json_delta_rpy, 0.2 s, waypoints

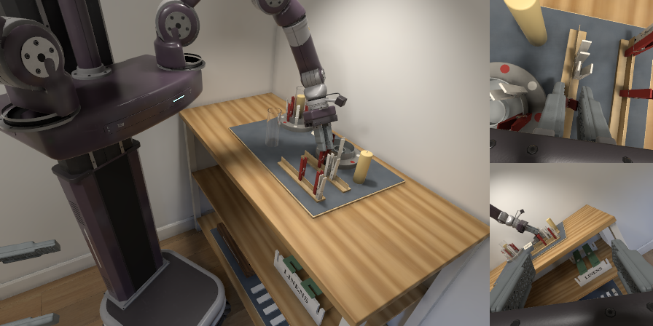R 259 -346 1019, 60 79 -7, 72 -58 -38, 94. L 441 406 924, 43 -26 -86, -52 -85 -1, 19. Base. Camera 625 -408 1408, -42 70 -57, 85 52 2

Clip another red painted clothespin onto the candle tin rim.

{"right": {"position": {"x": -0.1, "y": 0.0, "z": 0.0}}, "left": {"position": {"x": 0.7, "y": -0.3, "z": -0.6}, "rotation": {"roll": 0.0, "pitch": 0.0, "yaw": 0.1}}}
